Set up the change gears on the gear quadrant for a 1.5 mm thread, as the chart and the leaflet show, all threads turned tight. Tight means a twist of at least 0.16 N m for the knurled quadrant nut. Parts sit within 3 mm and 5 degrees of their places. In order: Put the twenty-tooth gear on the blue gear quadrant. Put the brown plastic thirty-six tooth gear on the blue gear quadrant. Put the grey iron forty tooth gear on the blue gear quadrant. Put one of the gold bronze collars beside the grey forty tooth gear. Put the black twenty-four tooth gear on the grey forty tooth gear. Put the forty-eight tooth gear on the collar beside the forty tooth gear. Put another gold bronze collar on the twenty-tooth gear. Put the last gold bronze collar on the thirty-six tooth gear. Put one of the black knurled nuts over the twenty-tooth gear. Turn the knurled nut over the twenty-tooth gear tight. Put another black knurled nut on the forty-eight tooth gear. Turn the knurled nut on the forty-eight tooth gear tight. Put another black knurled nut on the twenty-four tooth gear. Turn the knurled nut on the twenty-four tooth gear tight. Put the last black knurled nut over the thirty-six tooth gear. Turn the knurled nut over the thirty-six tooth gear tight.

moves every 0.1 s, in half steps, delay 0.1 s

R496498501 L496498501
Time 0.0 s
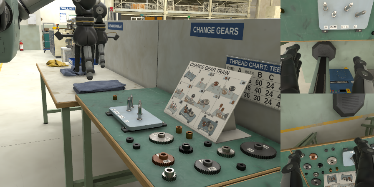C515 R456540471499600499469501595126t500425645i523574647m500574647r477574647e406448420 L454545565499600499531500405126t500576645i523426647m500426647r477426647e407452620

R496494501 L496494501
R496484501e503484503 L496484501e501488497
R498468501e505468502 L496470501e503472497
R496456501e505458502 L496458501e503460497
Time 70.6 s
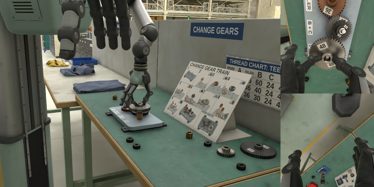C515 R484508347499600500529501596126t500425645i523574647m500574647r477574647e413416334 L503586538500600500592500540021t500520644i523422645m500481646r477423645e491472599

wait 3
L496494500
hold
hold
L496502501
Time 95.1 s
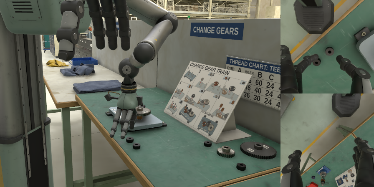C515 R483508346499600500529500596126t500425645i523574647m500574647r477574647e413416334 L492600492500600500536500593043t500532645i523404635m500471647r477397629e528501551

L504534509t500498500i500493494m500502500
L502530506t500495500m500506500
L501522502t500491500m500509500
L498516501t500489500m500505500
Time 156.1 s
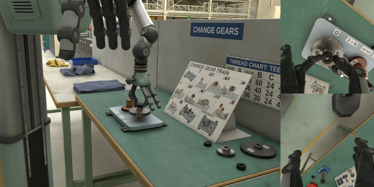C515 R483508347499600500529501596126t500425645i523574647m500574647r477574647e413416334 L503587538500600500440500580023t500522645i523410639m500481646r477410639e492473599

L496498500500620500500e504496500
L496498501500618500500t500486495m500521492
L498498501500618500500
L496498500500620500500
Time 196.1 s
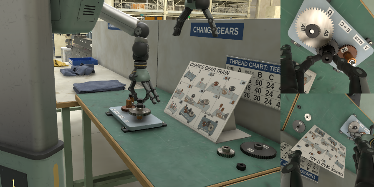C515 R554508512500600499410501543126t500425645i523574647m500574647r477574647e556416441 L503586555500600500405500532026t500522644i523410639m500478646r477414642e439482572

L497500499500384500500t500503500m500497500r500499500e492530497
L497498499501384497500r500501501
L496498500501384497500i500496497m500499500r500493495
L496498500500406500500t500498501i500486489m500504500r500484488
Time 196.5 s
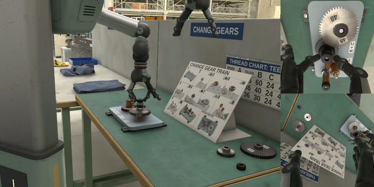C515 R554508512500600499410500543126t500425645i523574647m500574647r477574647e556416441 L503586556501600500416500446032t500525644i523411640m500475646r477413642e436489572

L497498499500448500500t500497501
L497498499500480500500m500504500
Lt500501500m500501500
Lt500493497i500500499m500512496r500498498
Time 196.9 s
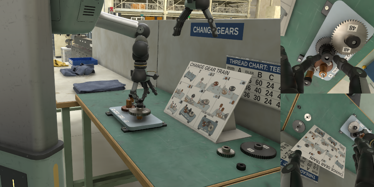C515 R554508512500600499410500543126t500425645i523574647m500574647r477574647e556416441 L502586556500600500439500421027t500523645i523398630m500478647r477400631e435492571

Lt500486495i500504503m500523491r500503502
Lt500489496i500506505m500518493r500507505
L497498497500526500500t500487495i500506505m500522491r500507505
L497498497500572500500i500506505r500504503e511476500
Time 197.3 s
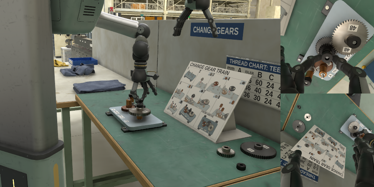C515 R554508512500600499410500543126t500425645i523574647m500574647r477574647e556416441 L503587556500600500437500422023t500521644i523402633m500480646r477407637e436491571

L497496497500604500500t500486495i500506505m500524490r500501501
L499496496500616500500t500483494i500507505m500527488
L497498497500616500500t500481493i500507504m500531486r500499500
L496496495500616500500t500479491i500504502m500534483e516460498
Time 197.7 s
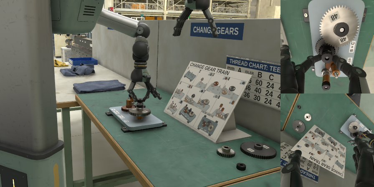C515 R554508512500600499410500543126t500425645i523574647m500574647r477574647e556416441 L503587556500600500401500488023t500521644i523410639m500480646r477410640e438484572

L496496495500618500500t500477490i500504502m500536481
L496498495501616502500t500478491i500506503m500535482r500503501
L496496495501592502500t500489496i500503502m500519493r500501501
L494496496500552500500t500499500i500498499m500500501r500499500
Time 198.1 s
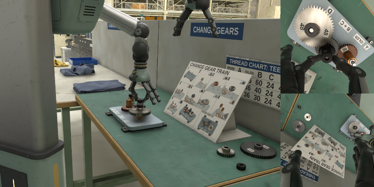C515 R554508512500600499410500543126t500425645i523574647m500574647r477574647e556416441 L503587556500600500426500567022t500520644i523416642m500480646r477413641e441477571

L494498496500498500500t500501500m500499500
L494498496498440501500
L497498497499404498500t500500499m500500499e494528500
L498498501499392498500t500501500m500499500
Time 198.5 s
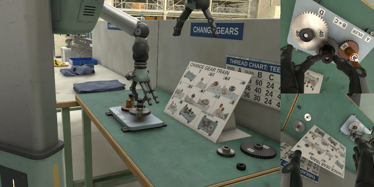C515 R554508512500600499410500543126t500425645i523574647m500574647r477574647e556416441 L502586555500600499416500554026t500522644i523413641m500478646r477412640e439480572

L498498501500392500500t500502500m500497500
L496500500500390500500
L496500500500392500500i500499499r500498499e493530494
L496498500500394500500t500502500i500494496r500496497
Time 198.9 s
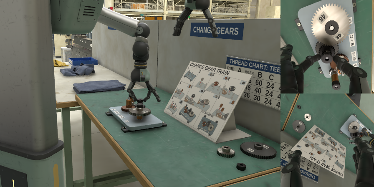C515 R554508512500600499410500543126t500425645i523574647m500574647r477574647e556416441 L502587555500600499403500476030t500524644i523413641m500476646r477412641e437487572

L497498499500414500500t500498501i500484488m500503501r500486489
L497500499502452499500t500496501i500486489m500504501
L497498497502482499500m500505500
Lt500498499i500497497m500505498
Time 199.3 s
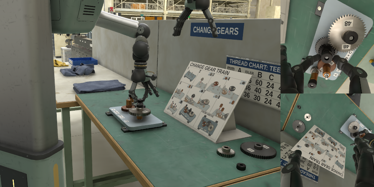C515 R554508512500600499410500543126t500425645i523574647m500574647r477574647e556416441 L503587556500600500428500430027t500523645i523400631m500478647r477400631e436491571

Lt500492496i500502502m500515494r500501501
L497498499t500486494i500504504m500524490r500505505
L497498499499524498500t500484494i500506505m500526489r500508506
L497496497500566500500t500481492i500506505m500531485r500507505e509480501
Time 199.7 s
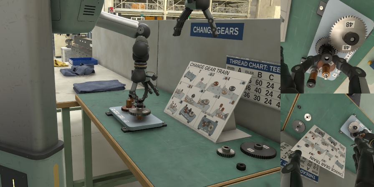C515 R554508512500600499410500543126t500425645i523574647m500574647r477574647e556416441 L503587556500600500424500435023t500520644i523402633m500480646r477403634e436490571

L497496497500598500500i500506505r500506505
L497496497500608500500t500480492i500507505m500532485r500507504
L497496497500608500500t500481492i500507504m500531486r500507504e516464498
L497496497501608502500i500507504m500530486r500507504
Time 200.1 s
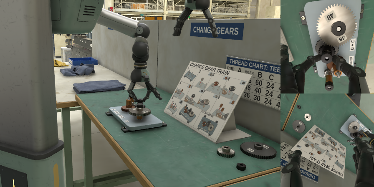C515 R554508512500600499410500543126t500425645i523574647m500574647r477574647e556416441 L503587556501600500400501496022t500520644i523408638m500480646r477410639e438484572

L497496497501608502500t500482493i500507504m500529487r500507504
L497496497500606500500i500507504r500507504
L497496497498586501500t500491497i500502501m500515495r500502501
L495496498500548500500t500499500i500496498m500500501r500496498
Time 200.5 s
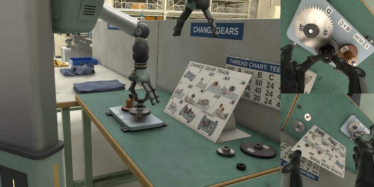C515 R554508512500600499410500543126t500425645i523574647m500574647r477574647e556416441 L503587556500600500427500569022t500520644i523417642m500480646r477418643e441477571

L495496498500494500500t500500499i500495497m500499500r500495497e505496496
L497498497500438500500t500500499e499516496
L497498497500404500500t500500499m500500499
L497498499499392498500t500501500m500499500
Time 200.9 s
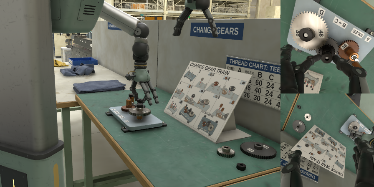C515 R554508512500600499410500543126t500425645i523574647m500574647r477574647e556415441 L503586555500600500411500545026t500522644i523412640m500478646r477414641e440480571

L497498499499392498500t500502500m500497500
L496500500500394500500t500503500e495526498
L496500501500394500500
L497498499500392500500t500502500i500494496r500493496
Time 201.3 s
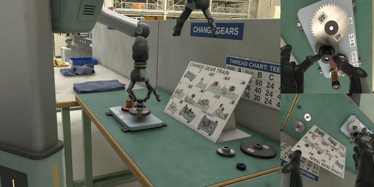C515 R554508512500600499410500543126t500425645i523574647m500574647r477574647e556416441 L503587556500600499406500466031t500525644i523412640m500476646r477414641e437487572

L497498499500414500500t500498501i500485489m500504500r500484488
L496498500500450500500t500497501r500485489
L496498500502480499500t500496501i500491493m500505500
Lt500499500m500501500
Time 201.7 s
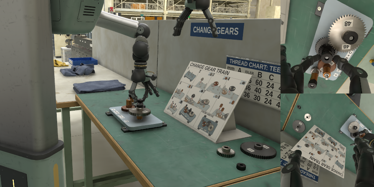C515 R554508512500600499410500543126t500425645i523574647m500574647r477574647e556416441 L502587556500600500429500430027t500523645i523398630m500478647r477398630e436491571

Lt500494498i500502502m500512496r500502501
Lt500486494i500506505m500523490r500506505
Lt500481492m500531486r500506505
L497498497500524500500i500506505m500529487r500506505
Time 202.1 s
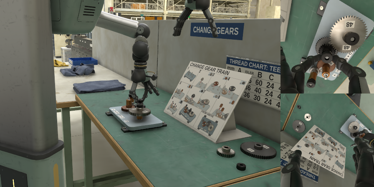C515 R554508512500600499410500543126t500425645i523574647m500574647r477574647e556416441 L503587556500600500429500430022t500521644i523401632m500480646r477401632e436491571

L497496497500568500500t500480492i500506505m500531485r500506505
L497496497500598500500t500481492i500506505r500507505e513466501
L497496497500606500500i500506505m500531486r500507504
L497496497500606500500m500530486r500507504
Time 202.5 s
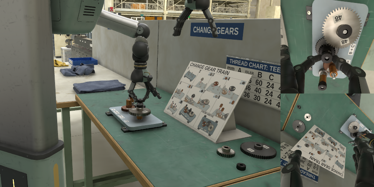C515 R554508512500600499410501543126t500425645i523574647m500574647r477574647e556416441 L503587556500600500403500476022t500520644i523408638m500480646r477408638e437485572

L497496497499606503500r500507504
L497496497501608502500t500482493m500529487r500507504
L496496495500608500500t500483493r500507504e517464493
L494496496500588500500t500491497i500499499m500515495r500501501
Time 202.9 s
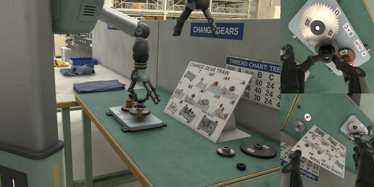C515 R554508512500600499410500543126t500425645i523574647m500574647r477574647e556416441 L503587556500600500416500554022t500520644i523412641m500481646r477417643e440478571

L494496496500548500500t500499500i500499500m500500501r500496498
L494496496500494500500t500501500m500499500r500495497
L494498496500438500500
L497500497500402500500t500500499m500500499
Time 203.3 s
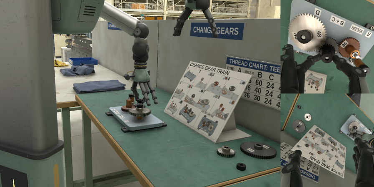C515 R554508512500600499410500543126t500425645i523574647m500574647r477574647e556416441 L502587555500600500428500569026t500522645i523413641m500478647r477415642e440478572

L497498499500390500500t500500499m500499499e492534497
L498498501499390498500t500502499m500497499
L498498501499392498500t500503500
L496500500500390500500m500498500e493530494
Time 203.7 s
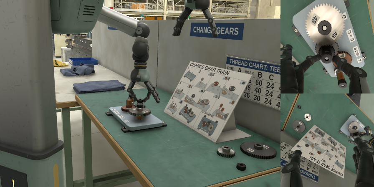C515 R554508512500600499410500543126t500425645i523574647m500574647r477574647e556416441 L503587555500600500400500495029t500523644i523412640m500477646r477414641e437486572

L496500500500390500500i500496497r500495497
L497498499500412500500t500498501i500485489m500502501r500484488
L497498499500452500500t500497501m500503501
L497498499502480499500
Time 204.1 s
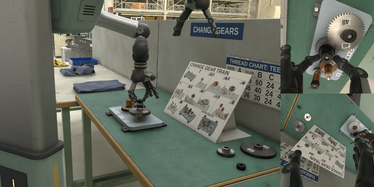C515 R554508512500600499410500543126t500425645i523574647m500574647r477574647e556416441 L502587556500600499427499431030t500524644i523403634m500476646r477405635e436491571

Lt500497500m500504500
L497498497t500497499i500498498m500505499r500498499
Lt500487496i500501500m500520493r500501502
L497498497500526500500t500478491i500504503m500532484r500505505
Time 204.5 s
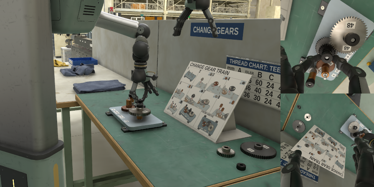C515 R554508512500600499410500543126t500425645i523574647m500574647r477574647e556416441 L503587556500600500431500428025t500521645i523399631m500479647r477397629e436491571

L497498499498568501500t500477490i500506505m500535482r500506505
L497498499498598501500t500479491i500505504m500532484r500506505e512468502
L497498497500610500500t500482493i500504503m500529487r500506505
L497496497500610500500t500483493m500527488r500506505
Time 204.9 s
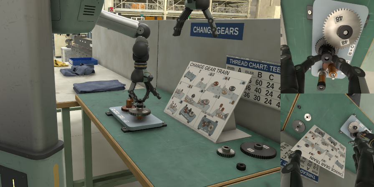C515 R554508512500600499410500543126t500425645i523574647m500574647r477574647e556416441 L503587556500600500403500474021t500519644i523407637m500480646r477404634e438486572

L497496497500608500500t500484494i500503502m500526489r500507505
L497498497500608500500t500485494m500525490e516464496
L497496497500610500500m500524490
L497496497500586500500t500492497m500513496r500499500
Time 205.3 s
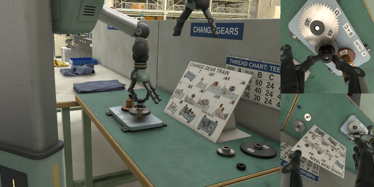C515 R554508512500600499410500543126t500425645i523574647m500574647r477574647e556416441 L503587556500600500416500554022t500520644i523411640m500480646r477410640e440478572

L496498495500548500500t500499500i500499499m500501500r500498499
L496498495500496500500t500501500m500499500
L497498497500438500500
L497498497500400500500t500500499m500499499e492534497
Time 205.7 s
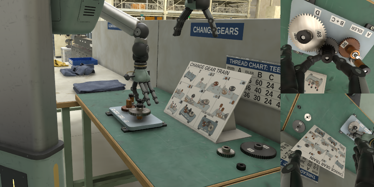C515 R554508512500600499410500543126t500425645i523574647m500574647r477574647e556416441 L503587555500600500428500569026t500522645i523411639m500478647r477409639e440479571

L497498499499390498500i500501501m500499500
L498498501499390498500t500503500m500496500
L496500500500390500500t500503500i500500501m500497500e492530497
L496500500500390500500m500498500
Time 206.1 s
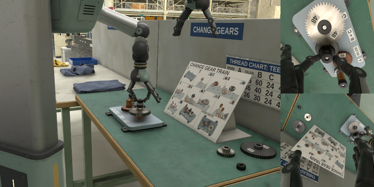C515 R554508512500600499410500543126t500425645i523574647m500574647r477574647e556416441 L503587555500600500400500495029t500523644i523410640m500476646r477409639e437486572

L497498499500390500500t500503500i500495496r500496497
L496498500500412500500t500497500i500487489m500503500r500489491
L496498500502452499500t500496500m500504500r500489491
L497498499502482499500i500489491
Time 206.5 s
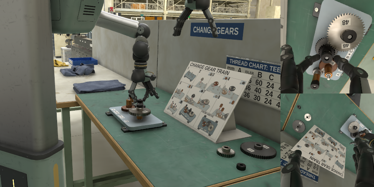C515 R554508512500600499410500543126t500425645i523574647m500574647r477574647e556416441 L502587556500600500428500431030t500524645i523406637m500476646r477403634e436491571

Lt500497500m500504500
Lm500504499r500499499
Lt500487495i500499499m500521492r500502502
Lt500477490i500503502m500535482r500505504
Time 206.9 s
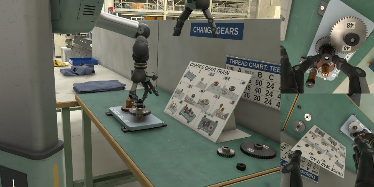C515 R554508512500600499410500543126t500425645i523574647m500574647r477574647e556416441 L503587556500600500430500428024t500521644i523400632m500479646r477398630e436491571

Lt500475488i500506505m500538480r500507505
L497498497499506498500t500477490i500506505m500535482r500506505
L497498497500544500500t500478490i500504503m500533483r500506505e507482501
L497496499500586500500t500479491i500504502m500532484r500507505
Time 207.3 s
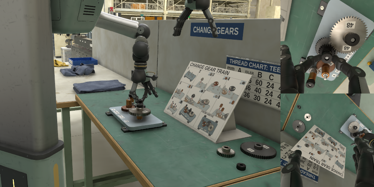C515 R554508512500600499410500543126t500425645i523574647m500574647r477574647e556416441 L503587556500600500426500432021t500519644i523407637m500480646r477404635e436490571

L497496499500608500500t500480492i500503502m500532485
L497498497500610500500t500481492i500503502m500531486r500504503
L497498497501608502500i500505503m500530486r500505503e517468493
L497496497501608502500i500504502
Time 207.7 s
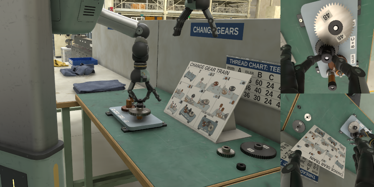C515 R554508512500600499410500543126t500425645i523574647m500574647r477574647e556416441 L503587556500600500401500515021t500519644i523412640m500480646r477411640e438483572

L497496497500610500500t500482493m500529487r500502501
L497498497500604500500t500486495i500501500m500522491r500501500e517466493
L496498495500570500500t500495499i500499500m500508498r500499499
Lt500500499m500499500r500499499
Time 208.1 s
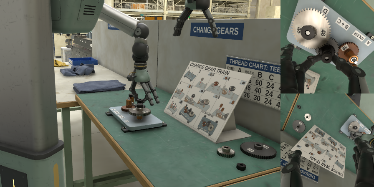C515 R554508512500600499410500543126t500425645i523574647m500574647r477574647e556416441 L503587556501600500432500573022t500520644i523415642m500480646r477415642e441477571

L497498497498466501500t500500499i500499500
L497498497498416501500t500500499m500499500r500499500
L497498497500394500500m500499500
L497498499502392499500t500502500m500497500e493530499
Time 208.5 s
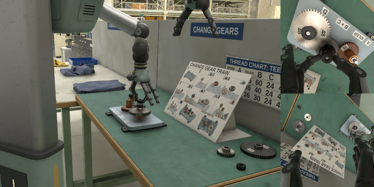C515 R554508512500600499410500543126t500425645i523574647m500574647r477574647e556416441 L503587555500600499411500546027t500522644i523413642m500478646r477413641e439482572

L496498501500390500500
L497498499500390500500
L497500499500392500500t500502500i500497498r500497498
L496500500501398497500t500500501i500484487m500501501r500484488e494524496
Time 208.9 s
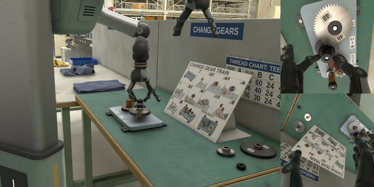C515 R554508512500600499410500543126t500425645i523574647m500574647r477574647e556416441 L503587555500600499406500466030t500524644i523413642m500476646r477413641e437489571

L496498500502434499500t500497501m500504501
L497498499500468500500i500488490m500504500
Lt500499500m500502500
L497498499t500494498i500500501m500511496r500500499
